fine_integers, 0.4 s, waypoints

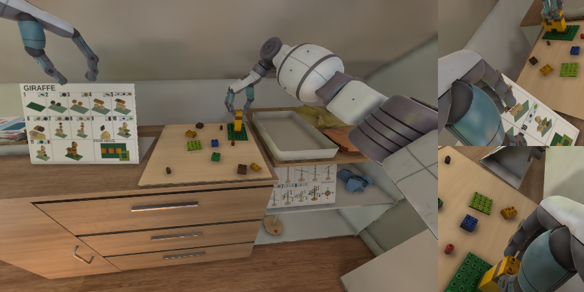R 899 57 981, 1 2 -100, -22 98 1, 25, tips 20 34 153, 29 80 154, 6 80 154. L 616 500 1166, -2 0 -100, -91 42 1, 46, tips 22 -25 153, 29 -91 154, 5 -91 154. Base. Camera 260 17 1248, 79 16 -59, 20 -98 0
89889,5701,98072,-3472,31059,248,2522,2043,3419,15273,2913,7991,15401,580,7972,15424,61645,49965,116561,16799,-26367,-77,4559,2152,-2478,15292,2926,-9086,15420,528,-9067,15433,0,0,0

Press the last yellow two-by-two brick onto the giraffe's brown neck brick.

90090,5667,97835,-3460,31048,253,1022,2449,6318,14274,2900,6162,14813,580,6919,15037,61825,49983,116465,16792,-26355,-87,4557,2150,-2491,15293,2921,-9134,15423,531,-9074,15429,4,6,1
